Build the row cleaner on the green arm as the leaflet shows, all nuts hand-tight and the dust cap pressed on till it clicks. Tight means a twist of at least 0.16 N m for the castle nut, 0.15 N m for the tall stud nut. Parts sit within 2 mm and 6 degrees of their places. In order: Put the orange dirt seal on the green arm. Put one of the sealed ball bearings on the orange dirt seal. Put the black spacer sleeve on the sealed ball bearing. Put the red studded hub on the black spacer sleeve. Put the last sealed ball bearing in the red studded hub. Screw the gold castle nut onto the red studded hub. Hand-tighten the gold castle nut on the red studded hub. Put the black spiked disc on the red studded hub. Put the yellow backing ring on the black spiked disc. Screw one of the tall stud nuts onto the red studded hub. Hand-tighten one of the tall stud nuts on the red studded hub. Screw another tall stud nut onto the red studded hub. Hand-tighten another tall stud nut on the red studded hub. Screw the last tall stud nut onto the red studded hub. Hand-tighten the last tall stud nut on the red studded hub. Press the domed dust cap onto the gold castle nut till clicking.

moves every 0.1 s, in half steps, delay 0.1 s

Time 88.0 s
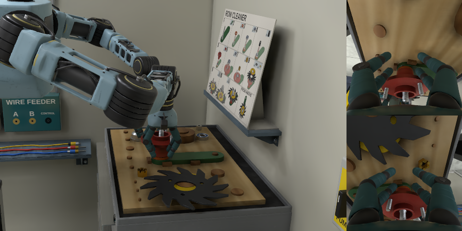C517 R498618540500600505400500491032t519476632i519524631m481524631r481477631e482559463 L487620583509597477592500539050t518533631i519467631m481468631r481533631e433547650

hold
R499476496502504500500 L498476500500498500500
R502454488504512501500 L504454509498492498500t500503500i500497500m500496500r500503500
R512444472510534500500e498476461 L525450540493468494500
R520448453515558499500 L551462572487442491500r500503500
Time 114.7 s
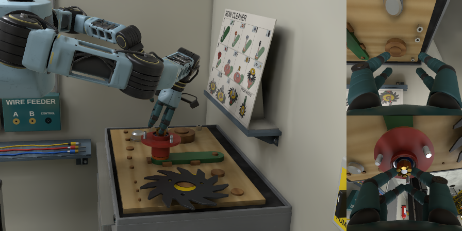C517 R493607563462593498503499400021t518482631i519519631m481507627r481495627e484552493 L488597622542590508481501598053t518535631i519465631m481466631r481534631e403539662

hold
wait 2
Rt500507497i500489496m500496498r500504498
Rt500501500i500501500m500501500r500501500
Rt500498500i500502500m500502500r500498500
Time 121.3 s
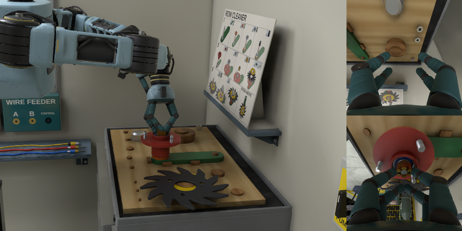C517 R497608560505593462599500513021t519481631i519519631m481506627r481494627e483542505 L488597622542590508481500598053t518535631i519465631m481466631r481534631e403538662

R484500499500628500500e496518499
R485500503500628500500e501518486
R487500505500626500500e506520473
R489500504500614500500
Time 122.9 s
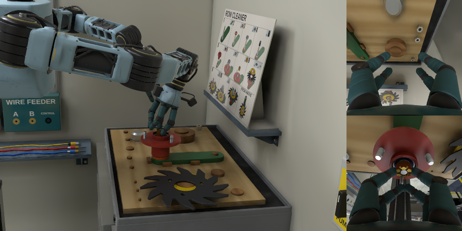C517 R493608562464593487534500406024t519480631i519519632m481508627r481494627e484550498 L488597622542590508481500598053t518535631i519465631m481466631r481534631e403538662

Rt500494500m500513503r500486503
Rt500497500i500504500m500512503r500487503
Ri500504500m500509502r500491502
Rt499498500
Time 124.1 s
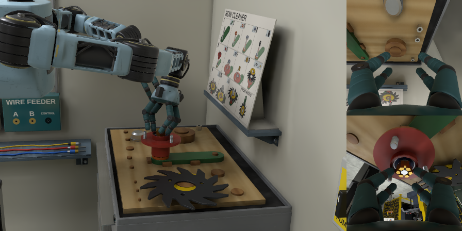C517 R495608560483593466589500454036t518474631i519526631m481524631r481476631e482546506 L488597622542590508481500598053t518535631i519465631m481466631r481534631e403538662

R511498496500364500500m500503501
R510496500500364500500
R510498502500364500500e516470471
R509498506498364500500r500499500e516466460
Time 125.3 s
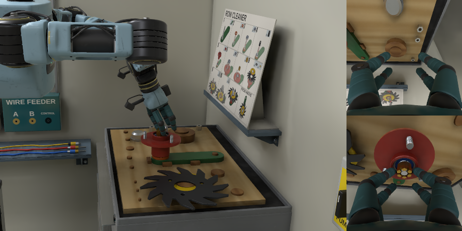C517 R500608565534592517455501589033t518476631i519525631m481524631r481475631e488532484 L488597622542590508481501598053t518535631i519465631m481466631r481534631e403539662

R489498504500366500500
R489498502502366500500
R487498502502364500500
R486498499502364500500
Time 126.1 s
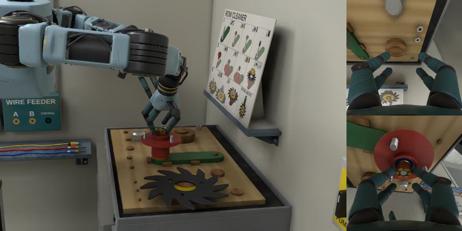C517 R495608566481593532414500448033t518476631i519525631m481524631r481475631e488538476 L488597622542590508481500598053t518535631i519465631m481466631r481534631e403538662

R493500494500464500500
Rt500506500i500495500m500495500r500505500
Rt500502500i500499500m500498500r500502500
Rt500507497i500490496m500493497r500507497
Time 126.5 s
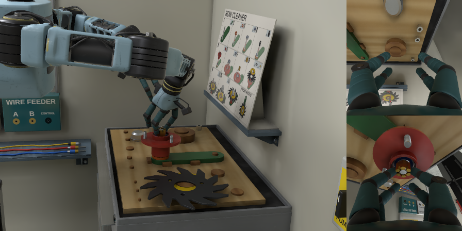C517 R493608566471592525435500424024t518479632i519519632m481517631r481484631e488540480 L488597622542590508481500598053t518535631i519465631m481466631r481534631e403538662

Rt500513495i500481492m500484493r500515493
Rt500517493i500476489m500479490r500520490
Rr500515493
R500498498500524500500i500477490m500490495
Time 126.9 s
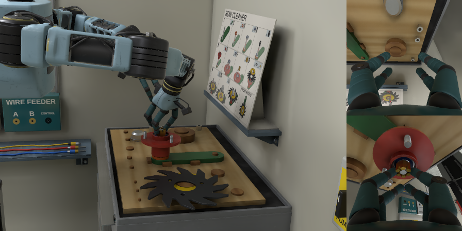C517 R493608566471592525435500424021t518480631i519517631m481506627r481494626e488540480 L488597622542590508481501598053t518535631i519465631m481466631r481534631e403538662

R504498501500568498500
R508498502500606498500e501474464
R510498500502626500500e501460465
R511498498502632500500
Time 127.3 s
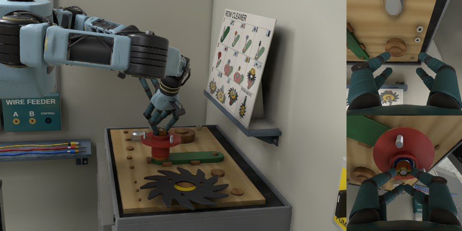C517 R494608567482593532414500449021t518480631i519517631m481506627r481494627e488538476 L488597622542590508481501598053t518535631i519465631m481466631r481534631e403538662

R511498494502634500500
R510498492502634500500
R510498490502634500500
R509498487500634500500
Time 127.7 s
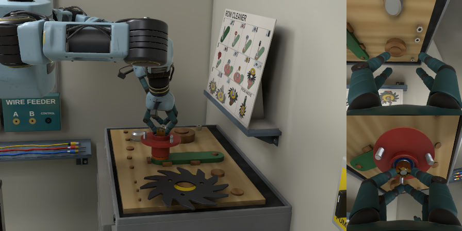C517 R497608567507593537402500518021t518480631i519517631m481506627r481494627e489531475 L488597622542590508481501598053t518535631i519465631m481466631r481534631e403538662

R506498483500634500500e498500559
R504498482500636498500e496506569
R502498482498636498500e493514576
R498498481498634498500e490520578
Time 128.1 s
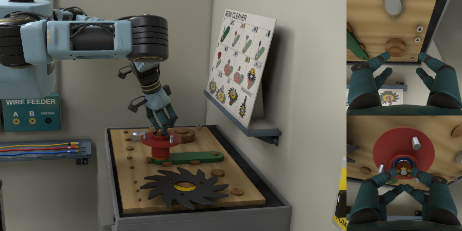C517 R500608565534593518455499589021t518481631i519518631m481506627r481494627e488531484 L488597622542590508481501598053t518535631i519465631m481466631r481534631e403539662

R494498480498634500500e487520575
R491498482500634500500
R489498483500634500500
R487498485498634500500
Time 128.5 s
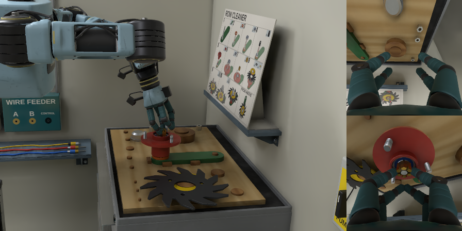C517 R500608562536593487535499594021t518481630i519518631m481506627r481494627e486534496 L488597622542590508481500598053t518535631i519465631m481466631r481534631e403538662

R484498487498634500500i500475489
R482498490498634500500e479528541
R481498492500632500500e484526529
R480498496500632500500e487522522
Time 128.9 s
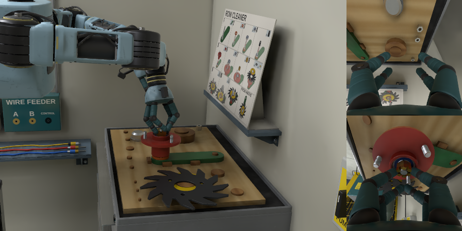C517 R498608560515592465592500538021t518481630i519518631m481506627r481494627e483540504 L488597622542590508481500598053t518535631i519465631m481466631r481534631e403538662

R482498498500632500500e492524511
R484498501500634500500e498520498
R483498503502634500500
R487498505502620500500
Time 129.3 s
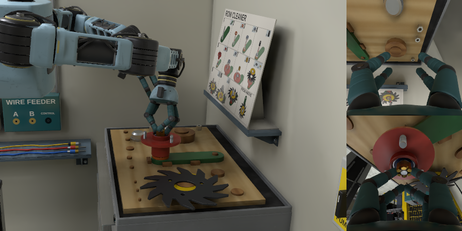C517 R495608560485592465591499458021t518481630i519518631m481506627r481494627e482544506 L488597622542590508481500598053t518535631i519465631m481466631r481534631e403538662

R489498504500598500500
R493498503500566502500
R494498501500536502500
hold
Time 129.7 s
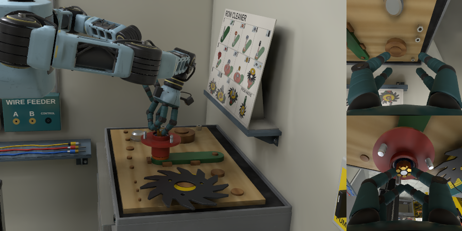C517 R493608561467592481549499413021t518481631i519518631m481506627r481494627e483547501 L488597622542590508481500598053t518535631i519465631m481466631r481534631e403538662

hold
hold
R496498497502512498500
R496498499502524498500
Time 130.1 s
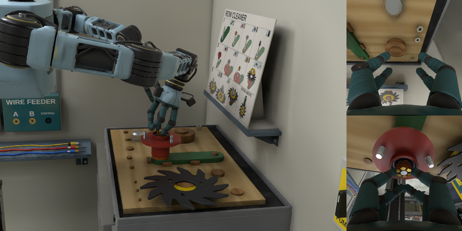C517 R493608562465592483543499410021t518481630i519518631m481506627r481494627e484548500 L488597622542590508481500598053t518535631i519465631m481466631r481534631e403538662

R494498499502530500500
R496498499500524500500
R496498499500516500500
hold
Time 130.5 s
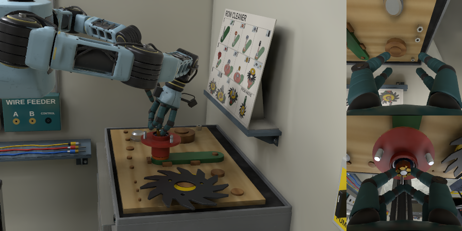C517 R493608562464592488531500405021t518481631i519518631m481506627r481494627e484549497 L488597622542590508481500598053t518535631i519465631m481466631r481534631e403538662

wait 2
Rt501511497i499481493m500493497r500507497
Rt500504499i500493498m500497499r500503499
Rt500499500i500501500m500501500r500499500
Rt500497500i500503500m500503500r500497500
R496498497t500495500i500505500m500505500r500495500
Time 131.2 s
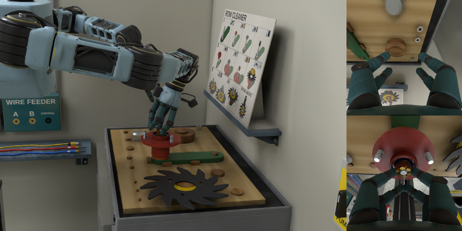C517 R493608562464592489527499404023t517480631i519519631m481506627r481494627e484549497 L488597622542590508481500598053t518535631i519465631m481466631r481534631e403538662

Rt501492499i500507499m500514502r500486502
Rt501494500i500507499m500515503r500485503
Rt501494500i500508500m500513503r500486503
Rt501500500m500509502
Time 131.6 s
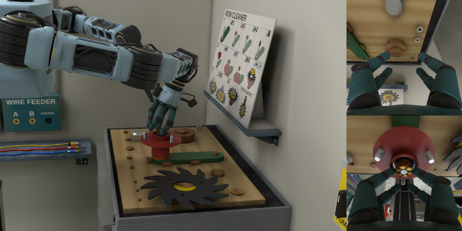C517 R492608562463592490527500404035t518473631i519524630m481517629r481483629e484549497 L488597622542590508481501598053t518535631i519465631m481466631r481534631e403538662

Ri500502500r500495501
Rt500502500i500499500m500503501r500497501
Ri500497501
Ri500498500
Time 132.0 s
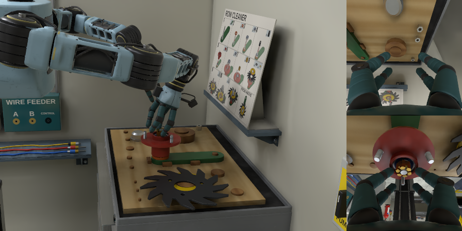C517 R492608562463592489527500404039t519473631i519528631m481526631r481474631e484549497 L488597622542590508481500598053t518535631i519465631m481466631r481534631e403538662

hold
Lt500499500i500501500m500501500r500499500
R499484496502498500500 L500500480500488502500t500489500i500510500m500505500r500495500
R500462492502496498500i500499500m500499500r500501500 L503502454498468508500
R510446473503478496500t500502500i500496499m500495499r500504499 L507504418497442514500t500495500i500505500m500505500r500495500
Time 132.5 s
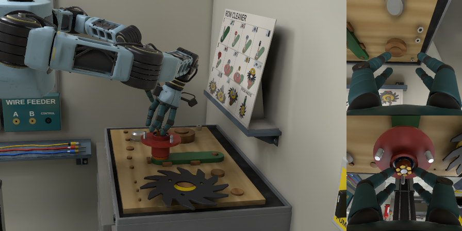C517 R492607562463593490527500404038t518473631i519527631m481526631r481474631e484548497 L488597620541591509477501597044t518530631i519469631m481468631r481532631e404539662

R525444448504454491500t500508498i500487496m500486496r500514496e514460470 L509506387494422517500t500497500i500504500m500505500r500495500
R543452417507428485500t500503500i500494499m500494499r500506499e517460446 L509508367490408518500m500505500r500495500
R556466395512408482500t500509498i500486497m500486496r500514496e516462420 L507510356486400518500t501500500i500501500m500501500r500498500
R563482380516396483500t500498501i500505502m500506502r500494502e512474400 L503510354483398515500t500495499i500508499m500507499r500493499
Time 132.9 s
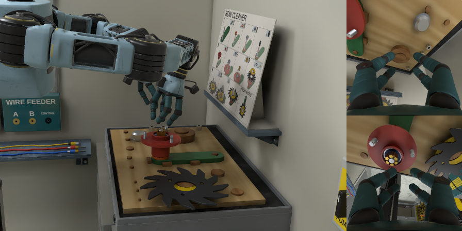C517 R498598553474595484555501416025t518478630i519519629m481517629r481482629e487543491 L490599602523595520434500576034t518525631i519475631m481474631r481527631e428544654

R566498377517390485500t500497501e504480389 L501508353479398512500t500499500i500501500m500501500r500499500
R568514377519390488500e493490382 L497508353478398508500t500495499i500507499m500507499r500493499e586520397
R571528384520390492500 L496508352476398505500t500502500i500498500m500499500r500500501e569512404
R574540389522390494500 L496508350476398499500e554516405
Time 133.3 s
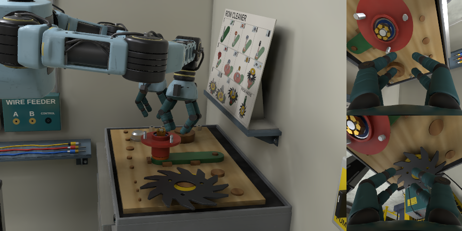C517 R511598531494599485595501468030t518476631i519523631m481522631r481478631e488539471 L490600576503598517402499522026t518522631i519479631m481478630r481522631e449550635

R573550392523390499500 L496508348474398497500m500498501e540530406
R572556396524390503500m500501500 L496514348473396492500r500501500e529538408
R573558401523390507500 L494528350474394489500
R573558405520390510500 L494550358477394483500
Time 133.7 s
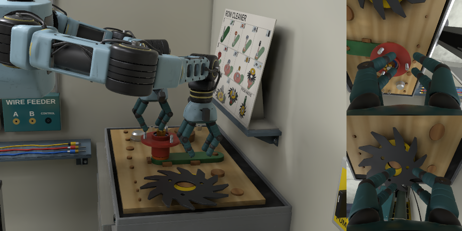C517 R525608513500600498594501534032t518476631i519524631m481524631r481476631e483541452 L489603548498600503408500460031t518524631i519476631m481476631r481523631e457554618

R571556410518392512500 L494574370480396480500
R563550423516402513500 L493582394484410480500
R549540441512418513500 L494574419487428483500
R530526461507444507500 L496550450491454486500
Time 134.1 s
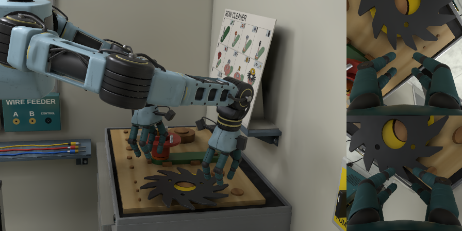C517 R537617497489599507555500583032t518476631i519524631m481524631r481476631e481546449 L489615526508600496447501415032t518524631i519476631m481476631r481524631e458564601

R513512484 L497526477494476491500
R502502498500490500500
L498502502
hold
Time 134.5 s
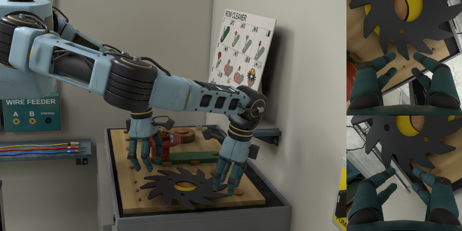C517 R540620493485599507539499592032t518476631i519524631m481524631r481476631e482548453 L489620521514599495461500408032t518524631i519476631m481476631r481524631e456568596

hold
R498504502 L500506502
R495514505498500500500 L499514504
R494524507 L498526508
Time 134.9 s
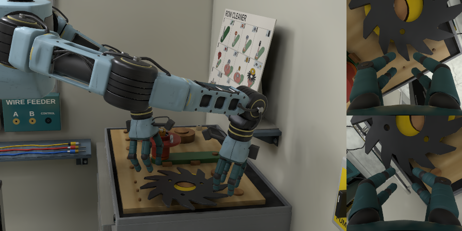C517 R540620493485599507539499592032t518476631i519524631m481524631r481476631e482548454 L489620521514599494461500408032t518524631i519476631m481476631r481524631e456568596

R494532507 L500534508498500498500
R497534505 L500538508
R495532503 L499534504
R496524501 L498524502
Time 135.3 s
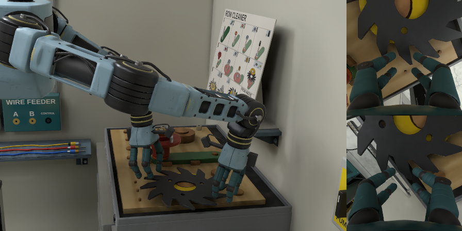C517 R540627494485599506539500592032t518476631i519524631m481524631r481476631e483550456 L490627522515599494461500408032t518524631i519476631m481476631r481524631e454570597

R498516502 L496518501
R498510502 L496510501
Re504496509
hold
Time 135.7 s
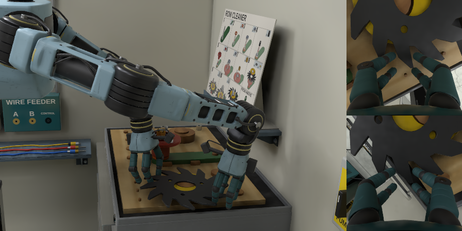C517 R540630494485599506539500592032t518476631i519524631m481524631r481476631e483552457 L489630522515599494461500408032t518524631i519476631m481476631r481524631e453572597

Rt500501500m500499500r500501500 Lm500502500r500499500
Rt500512500i500489500m500488500r500512500 Lt500489501i500511501m500512500r500488500
Lm500512500
Rt500511500i500489500m500489500r500511500 Lt500488500i500512500m500511500r500489500
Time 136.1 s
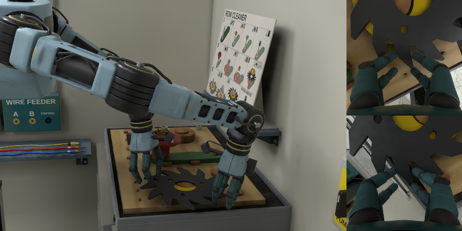C517 R540630494485599506539500592023t518480631i519520631m481519631r481481631e483551457 L489630522515599494461500408024t518520631i519480631m481481631r481519631e453572597

Rt500504497i500493497m500495497r500505497 Lt500501499i500500499
Rt500513493i500478489m500484491r500515491 Lt500492497i500513495m500508497r500492497
Rt500521488i500466480m500474483r500525483 Lt500483493i500526488m500519490r500481490
Rt500523489r500524485 Lt500475488i500536480m500527482r500473482
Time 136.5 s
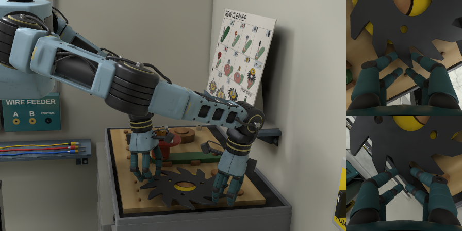C517 R540630494485599506539500592020t518482631i519518631m481507627r481493627e483551457 L489630522515599494461500408021t518519632i519481632m481491630r481509630e453572597

Rt500525489i500466481m500479487r500521487 Lt500473487i500537478m500525482r500475482
Li500538478m500525483r500475483
Rt501524489 L498498502i500539477
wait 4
L497498504
L497498505
hold
hold
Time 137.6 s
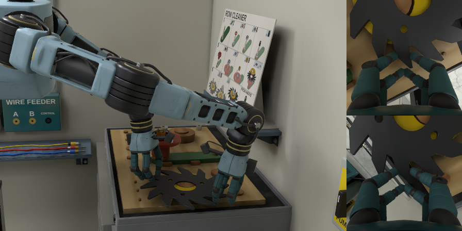C517 R540630494485599506539500592019t518482630i519517631m481505626r481495626e483551457 L489630522515599494462500408019t519517631i519482632m481495628r481505628e453572597

R495494503 L497496504
R495488503 L497490504
R498480502 L497482504
R498472502 L496472501
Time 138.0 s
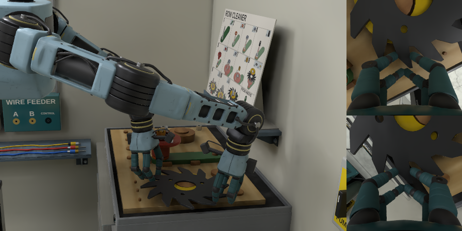C517 R540630494486599506539500592019t518483630i519518631m481505626r481495626e483551457 L490630522515599494462500408019t519517631i519482632m481495628r481505628e453572597

R494464501 L495464503500502500500
R487450503500508500500i500465480 L494452517500510500500
R478436506500518500500 L499436536500520500500
R465418513500534500500 L502420568500534498500
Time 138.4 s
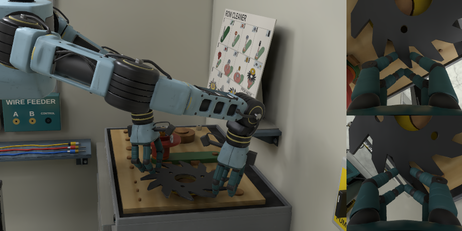C517 R539624494486599506541500591019t519483630i519518631m481505626r481495626e483549454 L490623524514599493459500409019t519517631i519482632m481495628r481505628e454570598

R449408520500546500500 L507412593500546500500
R432404531500558500500 L513410615500558500500
R420410541500564502500 L517414628500564500500e485446611
R409426557502570502500 L519426637500568500500e473448611
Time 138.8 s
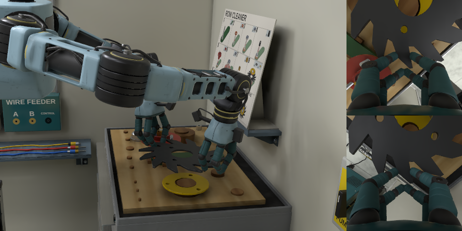C517 R531609498490599509565499576019t519483630i519518631m481505626r481495626e479543445 L492609540512599490435500424019t519517631i519482632m481495628r481505628e455565613

R402444572502570502500 L522444641500570500500e462454605
R395468585502570502500 L522468643500570500500e455464593
R393486594502568502500e508498512 L522486641500568500500
R393502603502566502500e517504526 L522502633500566500500
